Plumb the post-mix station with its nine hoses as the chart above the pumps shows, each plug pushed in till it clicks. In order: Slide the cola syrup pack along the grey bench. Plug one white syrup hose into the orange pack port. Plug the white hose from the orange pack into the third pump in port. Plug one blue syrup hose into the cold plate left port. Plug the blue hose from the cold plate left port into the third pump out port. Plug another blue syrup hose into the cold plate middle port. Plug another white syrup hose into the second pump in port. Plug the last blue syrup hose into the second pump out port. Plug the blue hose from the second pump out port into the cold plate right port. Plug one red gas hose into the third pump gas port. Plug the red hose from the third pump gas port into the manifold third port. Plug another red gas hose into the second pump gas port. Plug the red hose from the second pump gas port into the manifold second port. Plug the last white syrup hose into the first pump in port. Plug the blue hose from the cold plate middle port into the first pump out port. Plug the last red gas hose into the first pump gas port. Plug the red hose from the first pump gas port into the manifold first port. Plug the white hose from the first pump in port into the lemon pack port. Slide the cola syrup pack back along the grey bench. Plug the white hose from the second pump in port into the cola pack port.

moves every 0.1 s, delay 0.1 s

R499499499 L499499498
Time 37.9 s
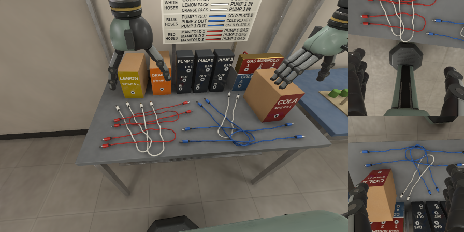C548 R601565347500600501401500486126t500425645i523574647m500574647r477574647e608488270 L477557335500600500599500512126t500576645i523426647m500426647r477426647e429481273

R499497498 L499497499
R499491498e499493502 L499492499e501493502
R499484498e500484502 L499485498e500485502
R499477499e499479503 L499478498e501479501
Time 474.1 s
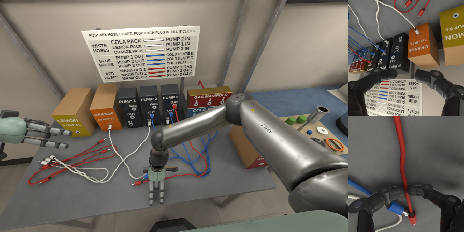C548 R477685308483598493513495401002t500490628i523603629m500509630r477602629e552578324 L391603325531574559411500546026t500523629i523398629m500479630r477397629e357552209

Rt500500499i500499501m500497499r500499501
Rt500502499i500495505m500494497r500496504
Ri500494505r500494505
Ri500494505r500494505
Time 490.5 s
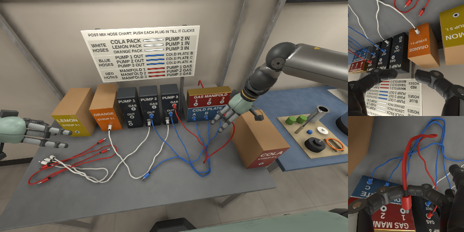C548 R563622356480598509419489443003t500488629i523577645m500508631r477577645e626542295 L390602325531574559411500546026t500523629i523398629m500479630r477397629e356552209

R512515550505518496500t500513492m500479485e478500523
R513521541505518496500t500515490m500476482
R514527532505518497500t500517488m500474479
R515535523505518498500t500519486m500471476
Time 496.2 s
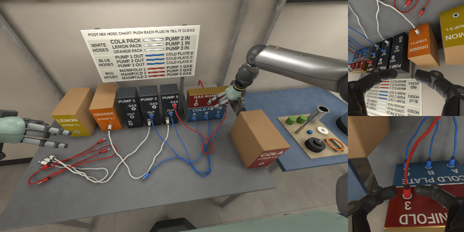C548 R575634389497598521401500487026t500477629i523602629m500521630r477602629e609546311 L390602325531574559411500546026t500523629i523398629m500479630r477397629e356552209

hold
hold
hold
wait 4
R497490490
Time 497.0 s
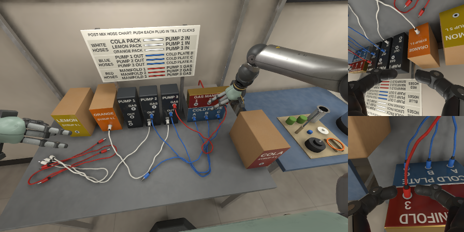C548 R575634389497598521401500487026t500478629i523602629m500521630r477602629e609546311 L391602325531574559411500546026t500523629i523398629m500479630r477397629e356552208

R491482482502499500500
R474484483504496501500
R457493487505495501500
R447497490506494501500e488498509
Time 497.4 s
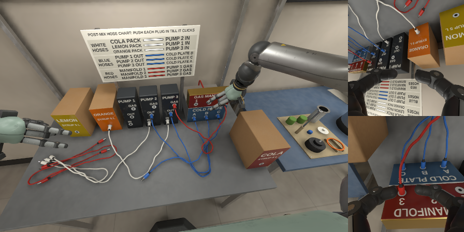C548 R569629384496597523401500485026t500478629i523602629m500521630r477602629e612544308 L390602325531574559411500546026t500523629i523398629m500479630r477397629e356552208

R444498490507494501500e486497510
R445497489507494502500
R447496489506494502500
R447496489506494502500
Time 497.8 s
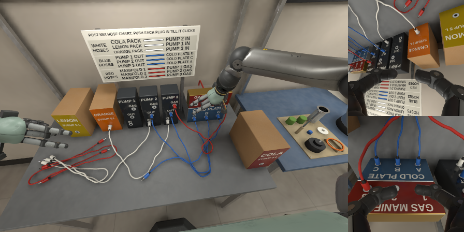C548 R546629380492594532403500476026t500478629i523602629m500521630r477602629e607544312 L391603325531574559411501546026t500523629i523398629m500479630r477397629e357552208

R446497489507494502500
R449497489507494502500e473499514
R452497490506494502500e474497512
R462497492504496502500
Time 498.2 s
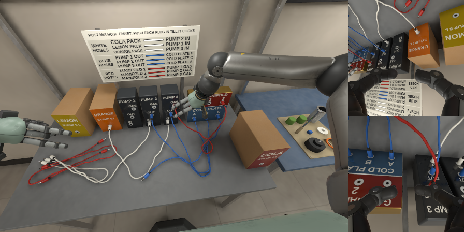C548 R522627376487591540405501468026t500478629i523603629m500521630r477602629e597544318 L391603325531574559411500546026t500523629i523398629m500479630r477397629e356552209

R473498494503497502500
R487498496
hold
hold
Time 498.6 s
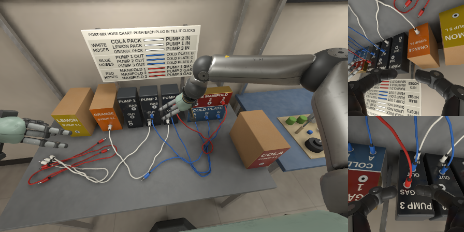C548 R510626374484589544407500464026t500478629i523603629m500521630r477602629e590544321 L391602325531574559411501546026t500523629i523398629m500479630r477397629e357552209

hold
hold
hold
B501503502
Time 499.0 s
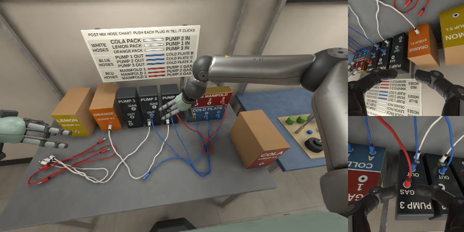C548 R509626374483588544407500464026t500478629i523603629m500521630r477602629e590544321 L391602325531574559411500546026t500523629i523398629m500479630r477397629e356552209

B504511509
B509523520
R497500500 B514535530
B517545538
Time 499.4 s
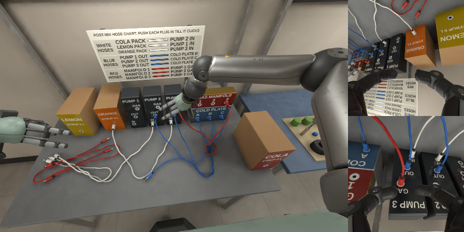C548 R508626374482588544407499464026t500478629i523603629m500521630r477602629e587544322 L390601325531575559411500546026t500523629i523398629m500479630r477397629e354552209

B519553545
B520558549
B521560551
B520558550
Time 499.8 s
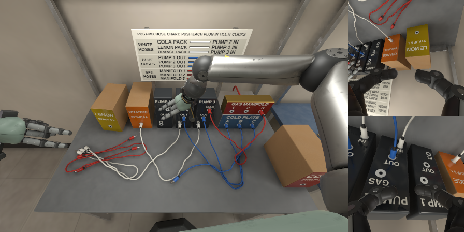C548 R509627374483589543407500464026t500478629i523603629m500521630r477602629e589544321 L390603325531575559411501546026t500523629i523398629m500479630r477397629e356552208

B520555548
B518549543
B515540535
B511529525
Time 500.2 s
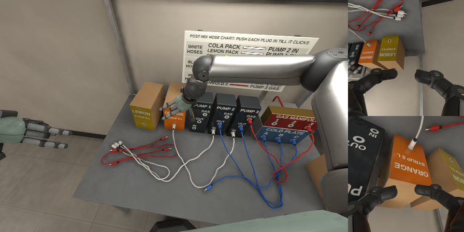C548 R510626374483589543407500464026t500478629i523603629m500521630r477602629e591544321 L391603325531574559411501546026t500523629i523398629m500479630r477397629e358552208

B507518516
hold
hold
hold
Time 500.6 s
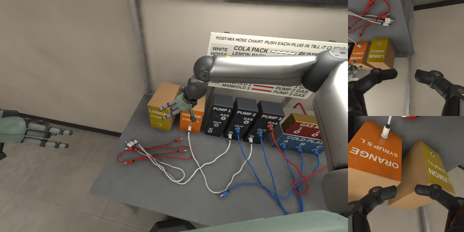C548 R511626373484589543407501464026t500478629i523603629m500521630r477602629e592544321 L392602325532574559411501546026t500523629i523398629m500479630r477397629e358552208

hold
L496501500500500500500
hold
hold
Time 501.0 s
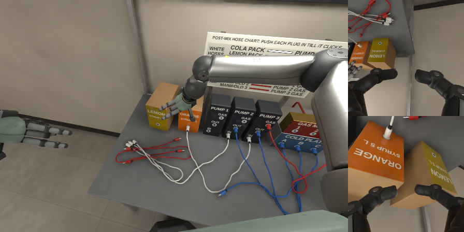C548 R509626374483588543407500464026t500478629i523603629m500521630r477602629e589544321 L390602325531574559411500546026t500523629i523398629m500479630r477397629e356552209

hold
hold
hold
R489506496499499500500
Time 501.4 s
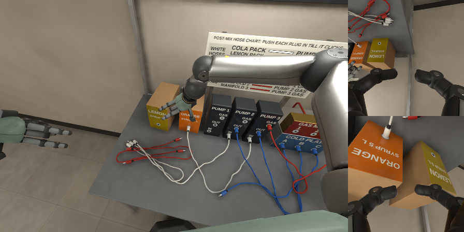C548 R510626374483588543407500464026t500478629i523603629m500521630r477602629e590544321 L391602325531574559411500546026t500523629i523398629m500479630r477397629e357552209

R476514493498497501500
R465521490498496501500
R459524489497496501500
R456526487497495501500
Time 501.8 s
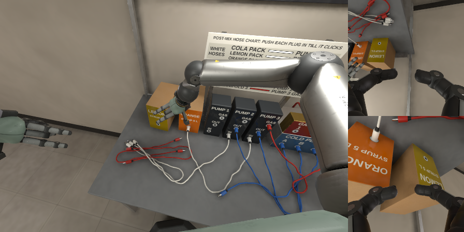C548 R500632372481589541408499461026t500478629i523603629m500521630r477602629e583548324 L390602325531574559411500546026t500523629i523398629m500479630r477397629e357552209

R455526486497494501500e460515507
R456526486497494501500e460514505
R456526487497495501500
R455528487496495501500
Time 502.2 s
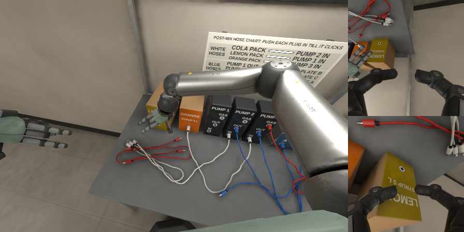C548 R481644366477591534412496453026t500478629i523603629m500521630r477602629e566554327 L391602325531574559411500546026t500523629i523398629m500479630r477397629e357552208

R456528487497495501500
R455525487497495501500
R455524486497494501500
R459527489497495501500
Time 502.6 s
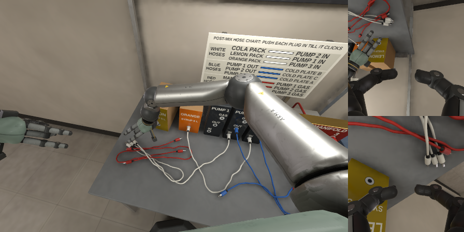C548 R461656361474593527415492447026t500478629i523603629m500521630r477602629e547564326 L391603325531574559411500546026t500523629i523398629m500479630r477397629e357552208

R467531493498496501500
R479528498499498501500e470517487
R490522501e481513490
R498512502e488507495
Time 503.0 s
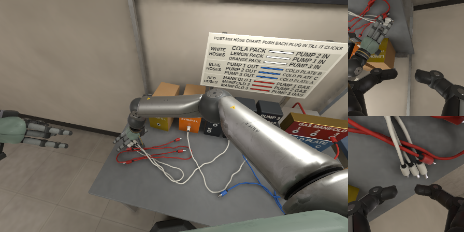C548 R446669358473594522419490443026t500478629i523603629m500521630r477602629e531572321 L391603325531574559411500546026t500523629i523398629m500479630r477397629e357552209

Re495503498
hold
R501499498
hold
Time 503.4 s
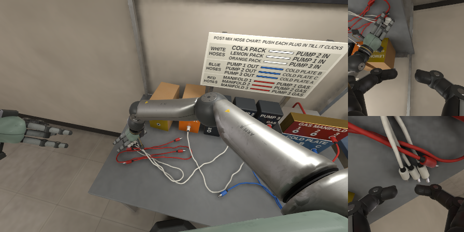C548 R445672359472593523419490443026t500478629i523603629m500521630r477602629e529573319 L391602325531574559411500546026t500523629i523398629m500479630r477397629e357552209

hold
R503501498497497499500t500503500m500497500
R505504496493495499500t500501500m500497499
R506506495491493498500t500508496i500496503m500486493r500496504
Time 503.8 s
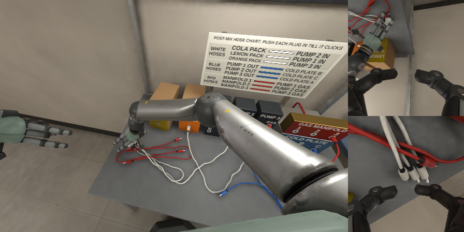C548 R445673358472594521420489442025t500478629i523603629m500520630r477602629e529574319 L391602325531574559411500546026t500523629i523398629m500479630r477397629e357552209

R505507494490493498500t500502500i500501500m500498500r500501500
R505508493490493498500t500503499i500500501m500496499r500499501
R505508494491493498500t500509497i500497503m500488495r500498502
R504511496493495498500t500500501i500500499m500503502r500501499
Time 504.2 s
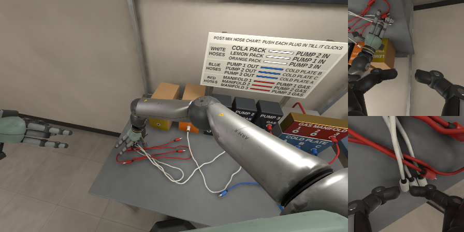C548 R447676356474596504425482436014t500482628i523603629m500514628r477602630e523575316 L391602325531574559411500546026t500523629i523398629m500479630r477397629e357552209

R502513497496497499500i500501499r500503497
R501508498r500503497
Rr500503497
hold
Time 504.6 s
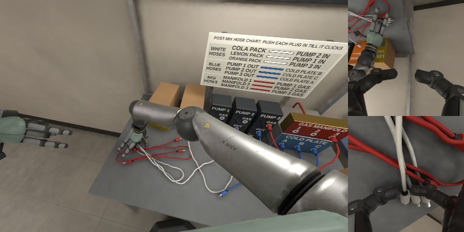C548 R448681355475597496429479433014t500483628i523600632m500515630r477600631e515579310 L391602325531574559411500546026t500523629i523398629m500479630r477397629e357552209

hold
hold
hold
R502498497i500502498
hold
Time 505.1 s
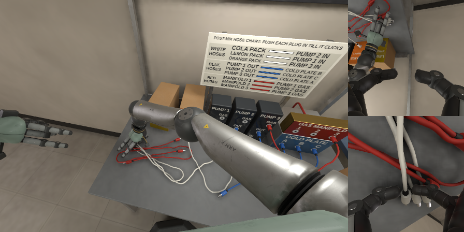C548 R447681355475597496429479433017t500482629i523601631m500516630r477600632e514579310 L391602325531574559411500546026t500523629i523398629m500479630r477397629e357552209

hold
hold
R503498499t500504500i500502498m500497500r500503498
R504498499t500505500m500495500
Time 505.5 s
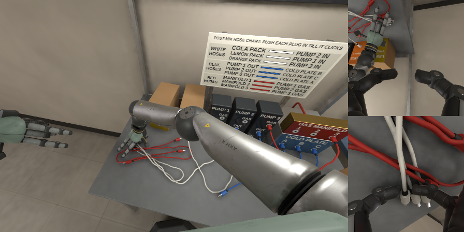C548 R447681355475597496429479433017t500482629i523601631m500516630r477600631e515579311 L391602325531574559411500546026t500523629i523398629m500479630r477397629e357552209

hold
R502499499t500504500m500495500
R501499499t500503500m500495500
Rt500503500m500495500
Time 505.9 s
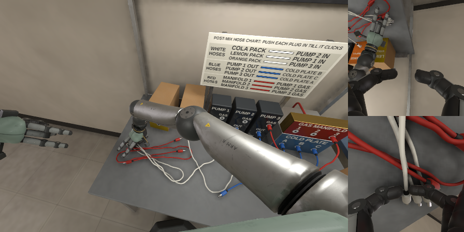C548 R448681355475597496429479433007t500487629i523600631m500511630r477602629e515579311 L391602325531574559411500546026t500523629i523398629m500479630r477397629e357552209

R501499499t500504500m500498500
Rt500504497i500502498m500493496r500499501
Rt500512492i500499500m500481487r500495504
Rt500518486i500496503m500471476r500494505
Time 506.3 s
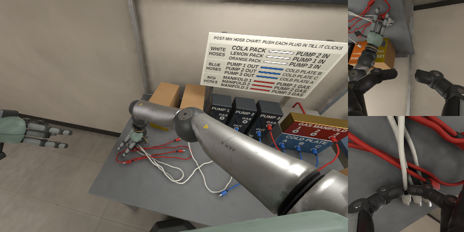C548 R448681356475597496429479433004t500488629i523600632m500509631r477602630e514579310 L391602325531574559411500546026t500523629i523398629m500479630r477397629e357552209

Rt500520484i500494504m500469472r500494505
Ri500495504r500494505
Rt500520485i500497502m500470474r500494505
Rt500517488i500498501m500474479r500493505
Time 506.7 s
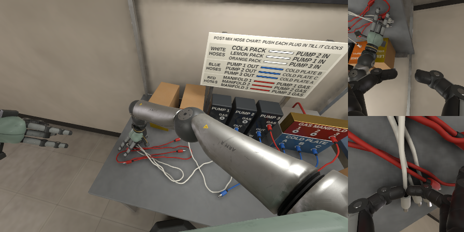C548 R448681356475597496429479433000t500490628i523590639m500508630r477595635e514579310 L391602325531574559411500546026t500523629i523398629m500479630r477397629e357552209

Rt500514491i500496502m500478484r500493504
Rt500511494i500494503m500482489r500493504
R502496497t500510494i500494503m500484490r500493504
R500488493500499501500i500495503r500493504
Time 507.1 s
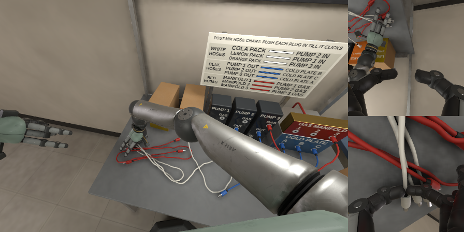C548 R448681356475597496429479433001t500489629i523585642m500508631r477587641e514579310 L391602325531574559411500546026t500523629i523398629m500479630r477397629e357552209

R497481488501497502500i500495502m500483489r500494503
R492479480501495502500
R488479472501493503500
R486482467501491504500i500498501r500497501
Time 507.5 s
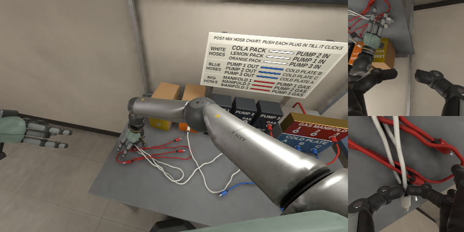C548 R444674349473596496433478429001t500489629i523579644m500508631r477580644e521575315 L391602325531574559411500546026t500523629i523398629m500479630r477397629e357552208

R487486465502490505500
R487490464501490505500
R489492463501490505500
R491494463501490505500e508499502
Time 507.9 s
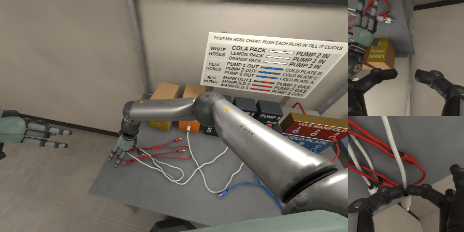C548 R438668335468594494445476420001t500489629i523578645m500508631r477577645e527573319 L391602325531574559411500546026t500523629i523398629m500479630r477397629e357552209

R493496462500490506500e507499503
R495497462500489506500e507503502
R497498461500488506500e507506501
R499498461499489506500
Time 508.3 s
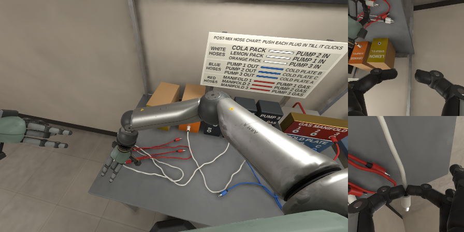C548 R434667318461591489461473412001t500489629i523578645m500508631r477577645e531573320 L391602325531574559411500546026t500523629i523398629m500479630r477397629e357552209

R502499461499489506500
R503497461499488506500
R504496463499488506500
R506494465498488506500
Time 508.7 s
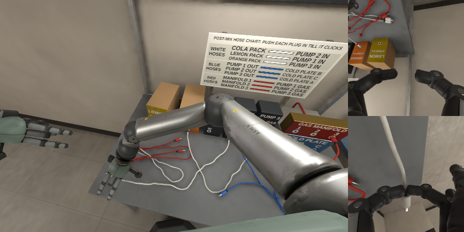C548 R435666302456588482479470407001t500489629i523578645m500508631r477577645e536576321 L391602325531574559411500546026t500523629i523398629m500479630r477397629e357552209

R509492466498488506500
R512489469498488506500e512498504
R513487473498488506500
R513487480498490505500
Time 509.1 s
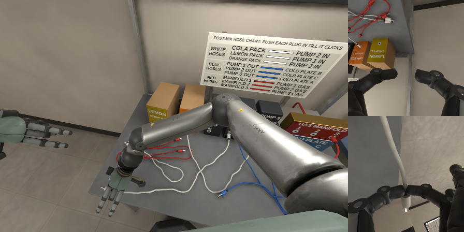C548 R438662288452583471499467406001t500489629i523578645m500508631r477577645e541576322 L391602325531574559411500546026t500523629i523398629m500479630r477397629e357552209

R511489486498493503500
R506494493t500512492m500481487
hold
hold
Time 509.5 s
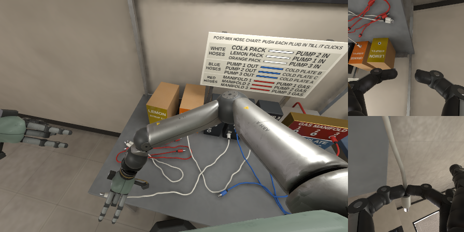C548 R441659283452581466508465407001t500489629i523578645m500508631r477577645e545575323 L391602325531574559411500546026t500523629i523398629m500479630r477397629e357552209

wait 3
R501499500
hold
hold
R508492494499496502500
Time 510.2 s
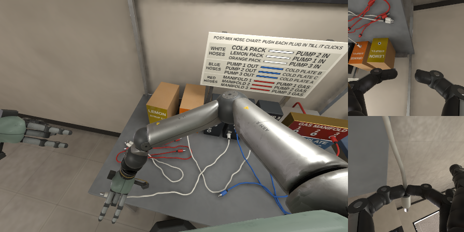C548 R441659283452581466508465407001t500489629i523578645m500508631r477577645e545575323 L391602325531574559411500546026t500523629i523398629m500479630r477397629e357552209

R515485489498492504500
R522477487497490505500
R527473486496488505500
R529471487496487505500t500513491m500479485
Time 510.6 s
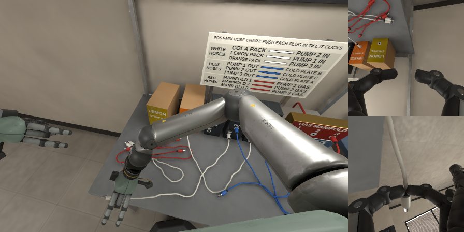C548 R447653280452578459518463409001t500489629i523578645m500508631r477577645e551573325 L391602325531574559411500546026t500523629i523398629m500479630r477397629e357552209

R530471488496487505500t500515489m500477482
R531472490495488504500t500517487m500474479e524482503
R532474491495488504500t500519486m500472476
R534475491495487504500t500520484m500470473
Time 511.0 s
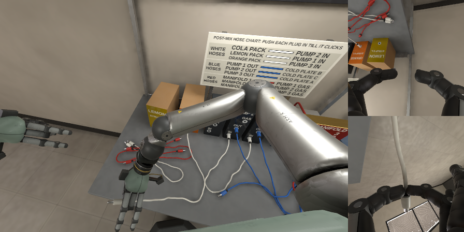C548 R459641274455572446537460416000t500489629i523578645m500508631r477577645e562566326 L391602325531574559411500546026t500523629i523398629m500479630r477397629e357552209

R536477491494487503500t500521483m500469472
R537479492494486503500
R537482492494486503500
R539483493493487503500
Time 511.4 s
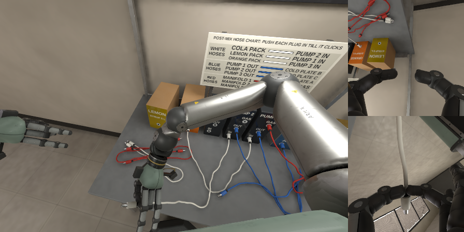C548 R474631271463565433555457428000t500490629i523578645m500507631r477577645e573560326 L391602325531574559411500546026t500523629i523398629m500479630r477397629e357552209

R540485493493487502500
R541486494494486502500
R540489494494487502500e513485497
R541493495494488501500
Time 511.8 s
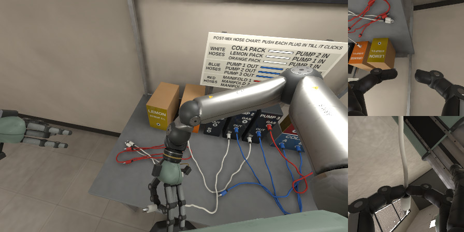C548 R491624268475557422570454445000t500490629i523578645m500507631r477577645e582556324 L391602325531574559411500546026t500523629i523398629m500479630r477397629e357552209

R542496496494488501500
R543500497495488501500
R543504498496489501500
R543507498497490501500
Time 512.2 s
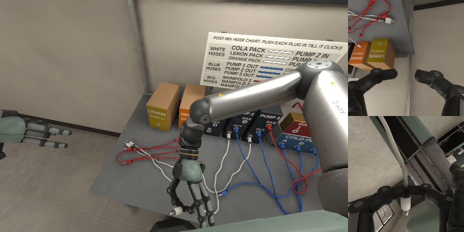C548 R509623266488550414579452461000t500490629i523578645m500507631r477577645e588551322 L391602325531574559411500546026t500523629i523398629m500479630r477397629e357552209

R542509499497490501500
R541512499498490502500e499490499
R541514499499491502500e499490499
R540515498499491501500e500498500
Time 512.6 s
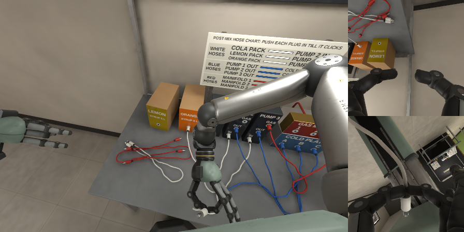C548 R527627266499546411585453475000t500490629i523578645m500507631r477577645e591547321 L390602325531574559411500546026t500523629i523398629m500479630r477397629e356552209

R540516497500490501500e502507499
R540516496500490502500e504507499
R540517496501490503500
R538518495501490503500
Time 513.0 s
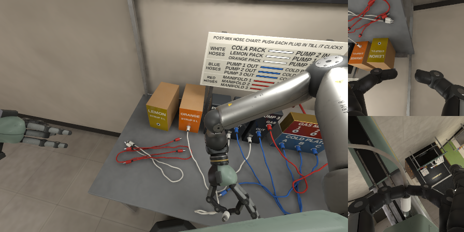C548 R544633265510545411589456487000t500490629i523578645m500507631r477577645e593548320 L390602325531574559411500546026t500523629i523398629m500479630r477397629e357552209

R538519494502490503500
R537520495503490503500
R537521495503489503500
R536523496503489504500
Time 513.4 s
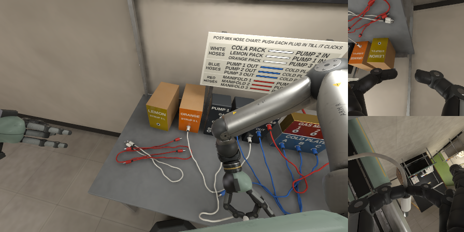C548 R561642263520548415592460499000t500490629i523578645m500507631r477577645e595549320 L390602325531574559411500546026t500523629i523398629m500479630r477397629e356552209

R535525497504489505500
R533526499505488505500e510515496
R532526499505488505500 Le500499502
R530526500506488506500t500520484
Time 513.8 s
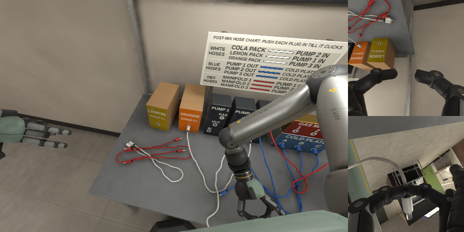C548 R576652262530554422593466513000t500490629i523578645m500507631r477577645e598553318 L390601325531574559411500546026t500523629i523398629m500479630r477397629e356552209

R529526500507488506500e510510494
R526524499507488506500e513513492
R522521499508488506500e516510490
R519518498509488506500e518510488
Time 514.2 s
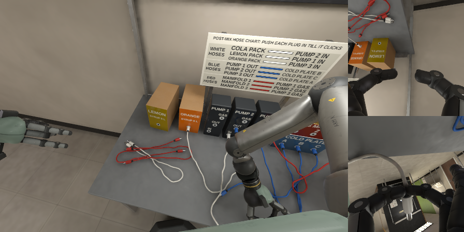C548 R588665263538563432593473526000t500490629i523578645m500507631r477577645e602559316 L390603325531574559411500546026t500523629i523398629m500479630r477397629e356552209

R517515497509489506500e518508487
R515513497508489506500e520505486
R515512496508489506500e521506484
R513510495509489507500e523504481
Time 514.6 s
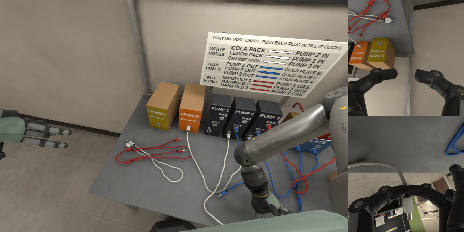C548 R595672262542574448589477539000t500490629i523578645m500507631r477577645e610562310 L390602325531574559411500546026t500523629i523398629m500479630r477397629e356552209

R512509494509490507500e524504478
R511508494509490506500e524504477
R511508494509490507500e527504470
R509509493509490507500e529504466
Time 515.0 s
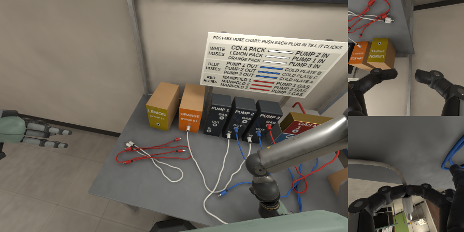C548 R601676261541584465585480549000t500490629i523578645m500507631r477577645e621564301 L390602325531574559411500546026t500523629i523398629m500479630r477397629e356552209

R509511493509491507500e529503461
R507513494507493506500e525503463
R505513495505495504500e518505470
R503508497503497502500e509504482
